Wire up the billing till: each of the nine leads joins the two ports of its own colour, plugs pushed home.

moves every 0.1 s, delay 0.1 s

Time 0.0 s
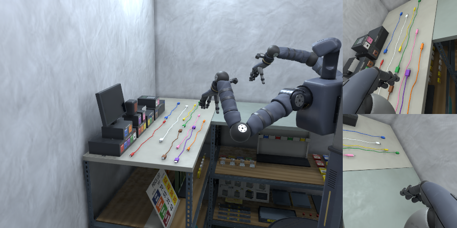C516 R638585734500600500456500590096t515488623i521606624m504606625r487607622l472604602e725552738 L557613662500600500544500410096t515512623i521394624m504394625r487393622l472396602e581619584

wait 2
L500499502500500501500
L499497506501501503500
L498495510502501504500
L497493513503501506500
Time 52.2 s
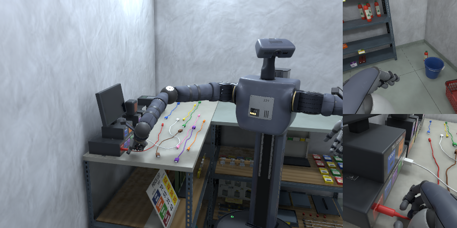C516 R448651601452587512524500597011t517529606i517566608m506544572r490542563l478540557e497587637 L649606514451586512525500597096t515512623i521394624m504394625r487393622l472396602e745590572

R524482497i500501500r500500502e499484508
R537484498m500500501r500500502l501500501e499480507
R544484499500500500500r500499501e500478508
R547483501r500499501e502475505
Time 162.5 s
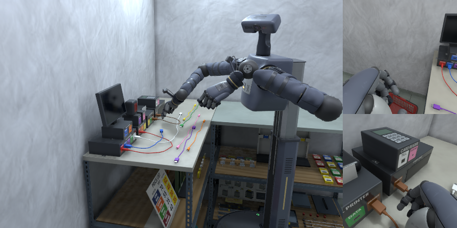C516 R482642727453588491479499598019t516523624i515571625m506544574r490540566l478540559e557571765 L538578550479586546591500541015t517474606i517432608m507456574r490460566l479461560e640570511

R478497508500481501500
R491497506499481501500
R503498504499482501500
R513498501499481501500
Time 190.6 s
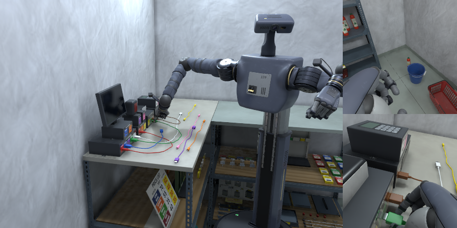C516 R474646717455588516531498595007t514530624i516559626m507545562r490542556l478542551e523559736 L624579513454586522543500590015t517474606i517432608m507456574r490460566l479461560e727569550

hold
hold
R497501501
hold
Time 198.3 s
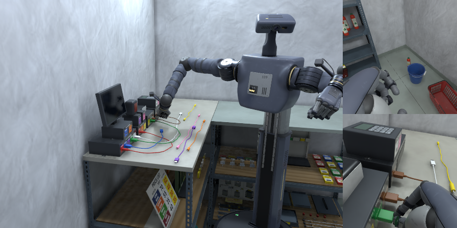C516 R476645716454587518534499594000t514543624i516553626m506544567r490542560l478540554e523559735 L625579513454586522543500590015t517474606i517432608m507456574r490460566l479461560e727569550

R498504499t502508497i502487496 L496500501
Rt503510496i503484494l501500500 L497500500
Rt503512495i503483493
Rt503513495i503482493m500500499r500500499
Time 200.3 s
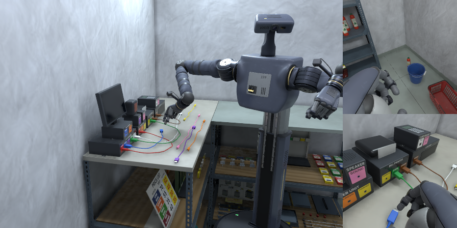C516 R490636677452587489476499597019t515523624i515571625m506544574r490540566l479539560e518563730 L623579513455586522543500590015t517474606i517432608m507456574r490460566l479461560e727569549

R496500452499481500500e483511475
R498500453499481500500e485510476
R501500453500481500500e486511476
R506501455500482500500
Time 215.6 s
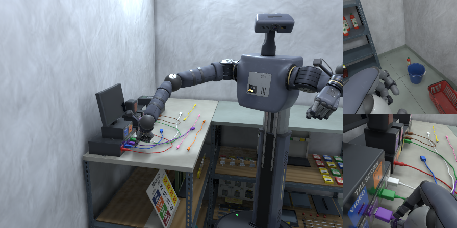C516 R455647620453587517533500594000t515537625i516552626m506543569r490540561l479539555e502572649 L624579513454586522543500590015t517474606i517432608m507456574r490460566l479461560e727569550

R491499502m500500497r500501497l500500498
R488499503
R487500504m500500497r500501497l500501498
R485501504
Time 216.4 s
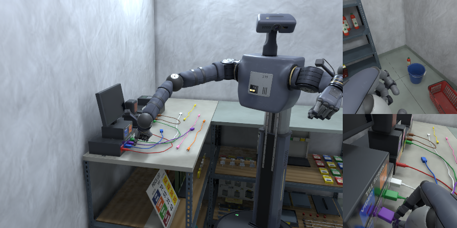C516 R453646620455587517534499594000t511537625i516552626m506544564r490542556l479541551e503573647 L625579513454586522543500590015t517474606i517432608m507456574r490460566l479461560e727569550

R483504507
R488504506m500501499r500501499l500501500
R491504505
R494504504
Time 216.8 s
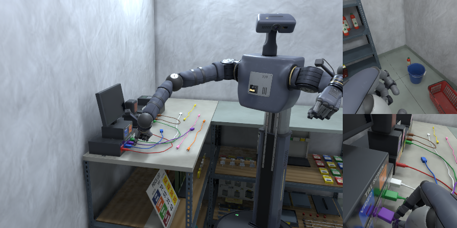C516 R454646620454587517534499594000t511537625i516552626m506545563r490543556l478541551e503573647 L625579513454586522543500590015t517474606i517432608m507456574r490460566l479461560e727569550

R496503504
hold
hold
R494501502
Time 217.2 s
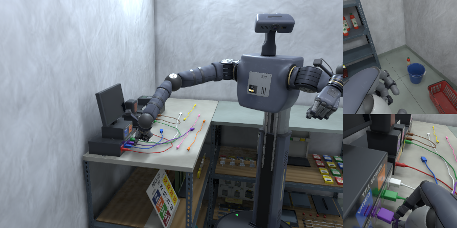C516 R454646620454587517534500594000t512537625i517551626m506545563r490543556l478542551e502572648 L624579513454586522543500590015t517474606i517432608m507456574r490460566l479461560e727569550

hold
hold
R492502504
R489502505
R486501507
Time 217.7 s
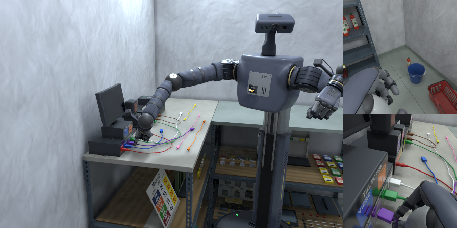C516 R454646620454587517534499594000t511537625i517552626m506545563r490543556l478542551e502572648 L624579513454586522543500590015t517474606i517432608m507456574r490460566l479461560e727569550

R484502508
R481503509
R479503508
R477503507
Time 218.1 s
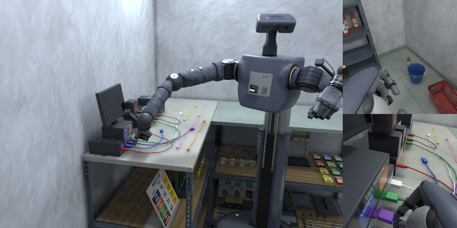C516 R453646621455587517534499594000t510538624i516552626m506545563r490543556l478542551e502573648 L625579513454586522543500590015t517474606i517432608m507456574r490460566l479461560e727569550

R476503506
R476504506t507521491i505473488
R476505506t507515494i504478491m500500501r500500501
R476505508t506509497i503483494m500499502r500500502l501499501
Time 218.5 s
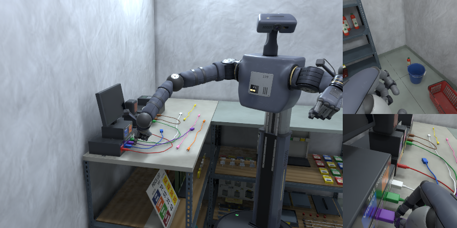C516 R452646621455588517534499594000t510542623i516555627m506545563r490543556l478542551e503573647 L626579513454586522543500590015t517474606i517432608m507456574r490460566l479461560e727569550

R477505510t505504499i503486495m500499504r500499503l501499503
R477503510m500499504r500499504
R477502509i503485495m500499504r500499503l500499503
Rr500499502
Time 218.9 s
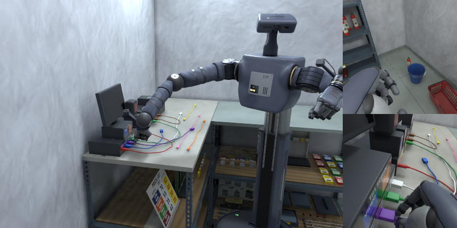C516 R452646621455588517534499594000t512544623i516558627m506544566r490542559l479541553e503573648 L626579513454586522543500590015t517474606i517432608m507456574r490460566l479461560e727569550

R478503509m500500502
R483504508
R488503507
R492503506
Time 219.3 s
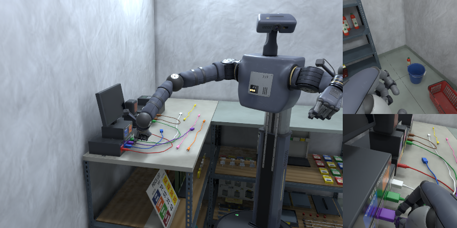C516 R452646621455588517534499594000t512544623i516558627m506544569r490541561l478540555e503573648 L625579513454586522543500590015t517474606i517432608m507456574r490460566l479461560e727569550

R495503504
R495503504
R494503503
hold
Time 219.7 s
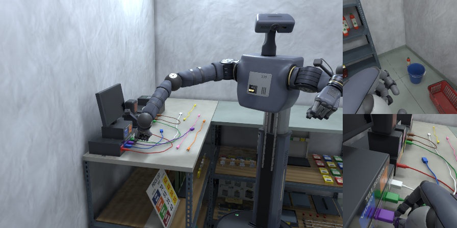C516 R453646621454587517534500594000t513542623i516555627m506544569r490541561l478540555e502572649 L624579513454586522543500590015t517474606i517432608m507456574r490460566l479461560e727569550

hold
R495503502i502487496r500500501l501500501 L498499501
R496502502t503499500i501493498m500500502r500500502l501500502
R499499501t502489501i499506499m500500504r500499503l501499502 L498500500
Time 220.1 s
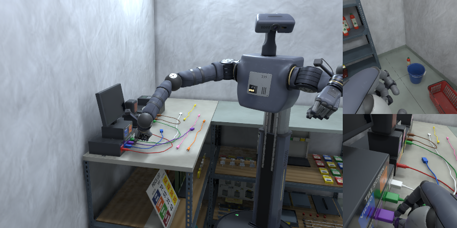C516 R453646621454587517534500594000t513542623i516555627m506544569r490541561l479540556e502572649 L624578513454586522543500590015t517474606i517432608m507456574r490460566l479461560e727569550

R504495500t502483501i499514499m500500505r500499503l500499503
R511488500500502501500t501482501i499516499r500499503l500500502
R520482501500506500500r500500502l500500502
R529482504500512500500t500495500i500505500e496488508
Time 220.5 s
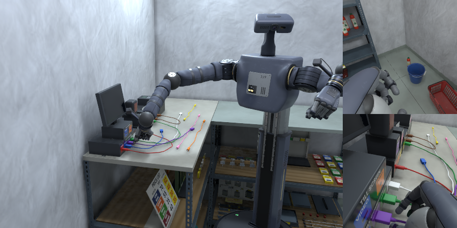C516 R455643621453586518535500594013t515527624i516566626m506544574r490540565l479539558e501570651 L623579513455586522543500590015t517474606i517432608m507456574r490460566l479461560e727569550

R534487508500516500500t500499500i500501500e497485508
R532492516500518500500t500501500e496484511
R526496525500519500500e495487519 L498500500
R520500533500519499500
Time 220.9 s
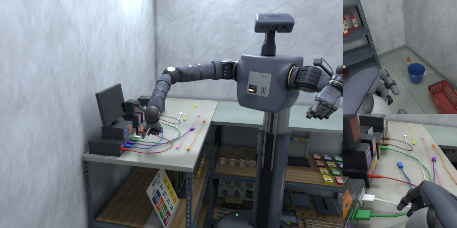C516 R470637627458586528557501582020t515523624i516571625m506544574r490540566l479539559e498562658 L624579513454586522543500590015t517474606i517432608m507456574r490460566l479461560e727569550

R515501538500518499500
R513502539500518499500
R513502539500518499500
R514501539500518500500
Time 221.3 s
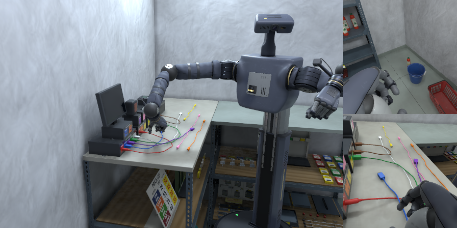C516 R477637641467587537575500566019t515523624i516571625m506544574r490540566l479539559e497562670 L623578513454586522543500590015t517474606i517432608m507456574r490460566l479461560e727569549

R514501539501518500500
R513501539500518500500
R513502539500518500500
R513502539500518499500
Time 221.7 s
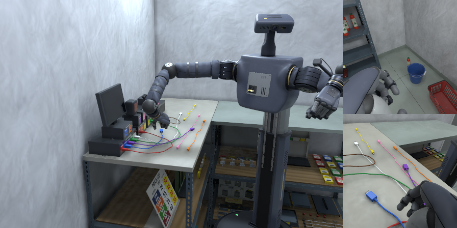C516 R484638661479587546592501540019t515523624i516571625m506544574r490540566l479539559e498562692 L623579513454586522543500590015t517474606i517432608m507456574r490460566l479461560e727569549

R512501536500516499500
R507500522500510500500
R502500507
hold
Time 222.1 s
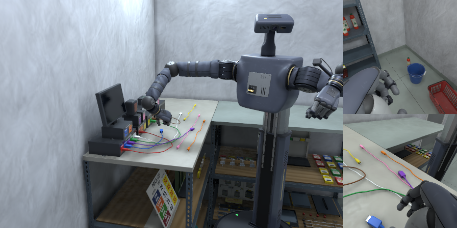C516 R489638674489587549598500521019t515523624i516571625m506544574r490540566l479539559e501562702 L623578514454586522543500590015t517474606i517432608m507456574r490460566l479461560e727569549

R500500499 L500501499
R500502502
R497511512
R495520521
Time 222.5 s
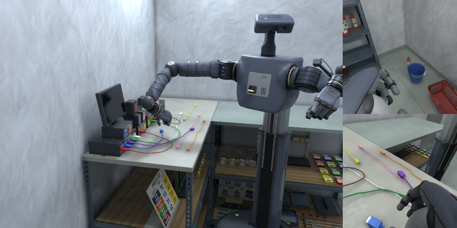C516 R488639674489587549598500522019t515523624i516571625m506544574r490540566l479539559e501562702 L623579513454586522543500590015t517474606i517432608m507456574r490460566l479461560e727569550

R494524522500499500500
R495524518
R497520511
R499514505500500500500e498503495
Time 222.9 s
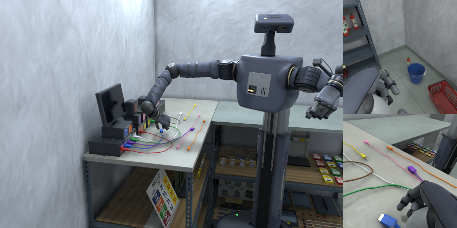C516 R486649683489586549597500522019t515523624i516571625m506544574r490540566l479539559e502565704 L623579513455586522543500590015t517474606i517432608m507456574r490460566l479461560e727569550

R500507502e498499495
R500502500e499501498
Re500501500
hold
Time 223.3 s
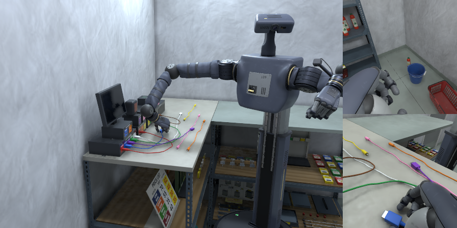C516 R486652684489586549597500522019t516524624i516571625m506544574r490540566l479539559e502566703 L624579513454586522543500590015t517474606i517432608m507456574r490460566l479461560e727569550

Rt499504500i500496500
Rt499505500i499495500
hold
Rt499505500i500495500
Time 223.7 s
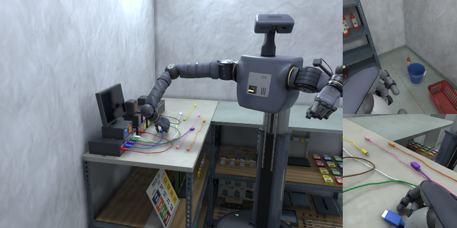C516 R486652684489586549597500522016t516525625i515568626m506544574r490540566l479539559e502566703 L624579513454586522543500590015t517474606i517432608m507456574r490460566l479461560e727569549

Rt499505500i500494500
Rt499505500i500494500
Rt499506500i501494500
Rt499506500i501494500
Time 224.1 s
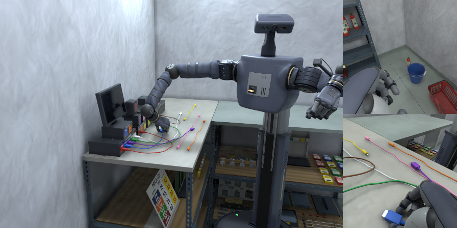C516 R486652684489586549597500522009t516529625i515563626m506544574r490540566l479539559e502566703 L624579513454586522543500590015t517474606i517432608m507456574r490460566l479461560e727569549

Rt499504499i501495499
Rt499510497i501491497m500500498r500500499l500500499
Rt500515494i502486494m500500497r500500497l501500497
Rt500517494i502486494
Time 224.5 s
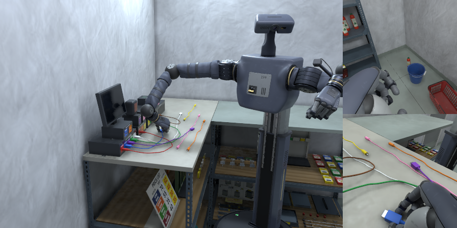C516 R486652684489586549597500522007t516530625i516560626m506544574r490540566l479539559e502566703 L624579513454586522543500590015t517474606i517432608m507456574r490460566l479461560e727569549

R501500501t500518495i502485495m500500497r500500497
R501495500t500517495m500500497r500500497l501500497
R500490499t500514496i502487496m500500497
R501487496t501509497i502490497m500500497r500500497
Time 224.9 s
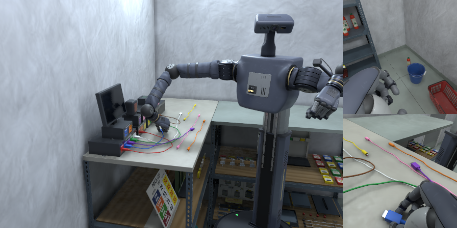C516 R486651684489586549597500522005t515532625i515561626m506544570r490540561l479539555e502565704 L623579513454586522543500590015t517474606i517432608m507456574r490460566l479461560e727569549

R502486492t501507498i501491497m500500497r500500497l500501498
R503485487t501508498m500500497r500501498
R503485482500499500500i501492498m500500497
R502483477500496500500r499502499l500501499
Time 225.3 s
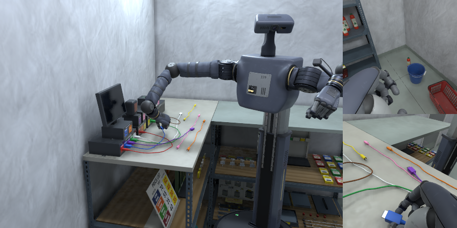C516 R487645681489587549597500522006t515531625i515560626m506544567r491540559l479540553e502564704 L623579513454586522543500590015t517474606i517432608m507456574r490460566l479461560e727569549

R499481473500493500500
R494482468500488499500
R490487465501484499500
R488491461501482500500
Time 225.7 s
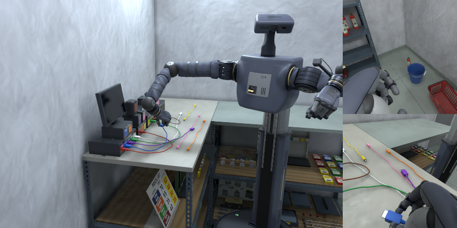C516 R486638669484587547594499533006t515531625i515561626m506544565r490542558l479541552e500562697 L623579513454586522543500590015t517474606i517432608m507456574r490460566l479461560e727569549

R488494459500482500500e493496459
R487495460500482499500
R487495460500482499500
R488496460499482500500e500491460
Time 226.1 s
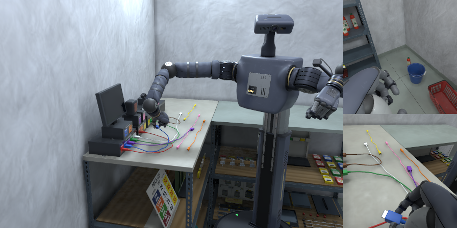C516 R480634651472587542582498558006t515531625i515561626m506544565r490542558l479541552e497561679 L623579513455586522543500590015t517474606i517432608m507456574r490460566l479461560e726570549

R488496461500482500500e503489459
R487495460500481500500t502509498i501491497
R487495460500481500500t502508498
R487494460500482500500 L500499500
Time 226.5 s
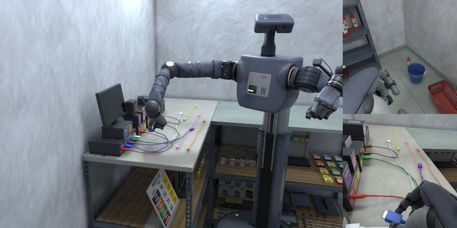C516 R473632630461587531559498581006t516531625i515561626m506544565r490542558l479541552e498558658 L623579513455586522543500590015t517474606i517432608m507456574r490460566l479461560e727569550

R487496462500482499500t501510498
R485496466500482499500
R482496472500483500500
R476498486499486500500
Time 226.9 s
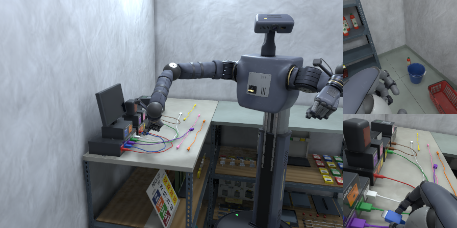C516 R467630615456587521538497592006t516531625i515561626m506544565r490542558l479541552e501558647 L623579513455586522543500590015t517474606i517432608m507456574r490460566l479461560e727569550

R471500501499490500500t502511497i502489497m500500499r500501499
R472502508500494501500t502508498i501491498
R479502507
R489501503m500500501
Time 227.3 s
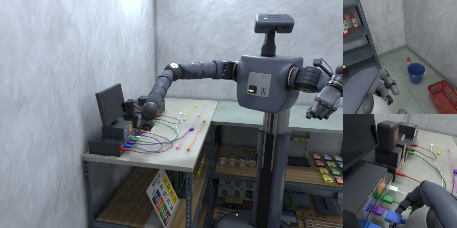C516 R456630613453587514523497597006t516532625i516561626m507545564r490542557l479541552e502558646 L623579513454586522543500590015t517474606i517432608m507456574r490460566l479461560e727569550

R497500500r500500501
hold
hold
R498500501499503499500
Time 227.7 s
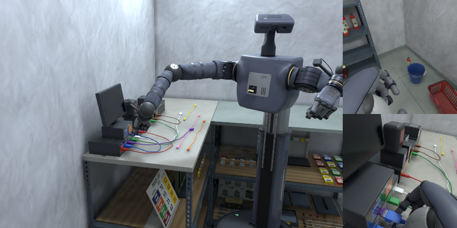C516 R453631613453587514522497597006t517531625i515561626m507544565r490542558l479541552e502559645 L624579513454586522543500590015t517474606i517432608m507456574r490460566l479461560e727569550

R496500501499505498500
R495500500499504499500
R493499501
R494499502500500500500
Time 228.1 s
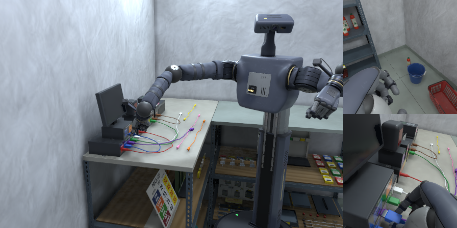C516 R451631614455588515527498596006t517531625i515561626m507544565r490542558l479541552e503560644 L623579513455586522543500590015t517474606i517432608m507456574r490460566l479461560e727569550

R495500502
R495500501
R494500501
Rt501509498
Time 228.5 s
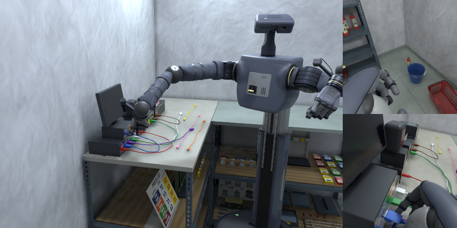C516 R449630614455588515527498596006t516532625i515561626m507544565r490542558l479541552e503561643 L624579513454586522543500590015t517474606i517432608m507456574r490460566l479461560e727569550

Rt502510497i502489496m500500499r500500499
Rt501512497i502487496l500501499
R498500501t501513496i502486495m500500498r500501498
Rt502514496i503484495
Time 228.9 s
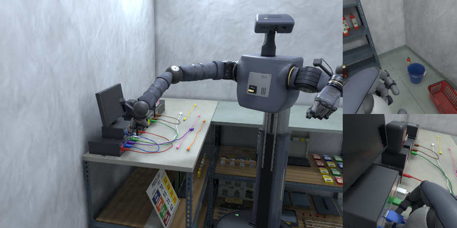C516 R449630614455588515527498596006t516532625i515561626m507545564r490542557l479541552e503561643 L624579513454586522543500590015t517474606i517432608m507456574r490460566l479461560e727569550

Rt503518494i504481493
R498500500t504528489i506471487
Rt504533485i506466482
R497501501t504533485i506465482
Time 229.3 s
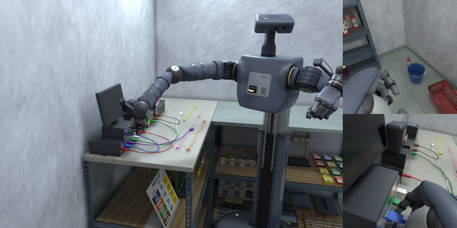C516 R449630614455588515527498596005t516533625i516561626m507544563r490543556l478542551e503561643 L624579513454586522543500590015t517474606i517432608m507456574r490460566l479461560e727569550

R498501503
R496501504m500501500
R494501503t505533485
R493501503
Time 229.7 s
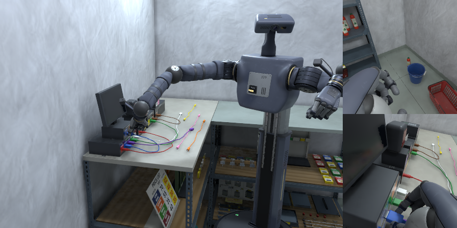C516 R448630615455588515527498596004t515533624i515561626m507545563r490543556l478542551e503561643 L624579513454586522543500590015t517474606i517432608m507456574r490460566l479461560e727569550

R491502503
R490503502
R488503502
R487504501
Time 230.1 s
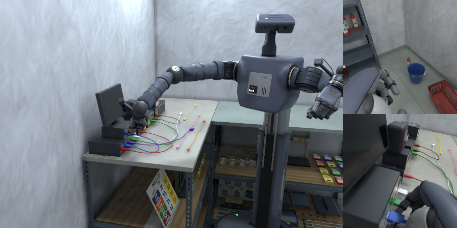C516 R448630615456588515527497596004t513534624i515561626m507545563r490543556l478542551e503562643 L624579513454586522543500590015t517474606i517432608m507456574r490460566l479461560e727569550

Rt506532485
R488504501
R489502501
R493502502
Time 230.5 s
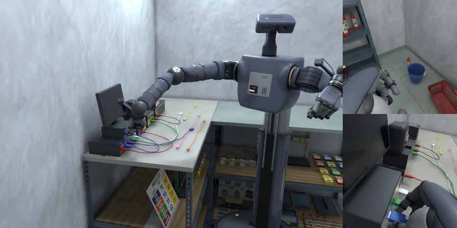C516 R446631615456588515528497596003t510536623i515563626m507545563r490543556l478542551e504563641 L625579513454586522543500590015t517474606i517432608m507456574r490460566l479461560e727569550

R498502502
R499501502
hold
hold
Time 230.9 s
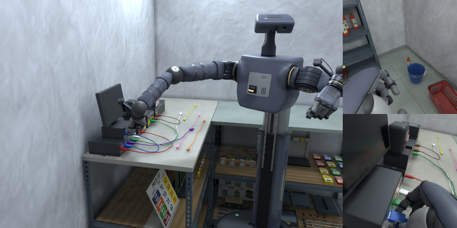C516 R447630615455588515527498596003t510536623i515563626m507545563r490543556l478542551e503562643 L624579513454586522543500590015t517474606i517432608m507456574r490460566l479461560e727569550

R500500500
hold
R499501500
hold
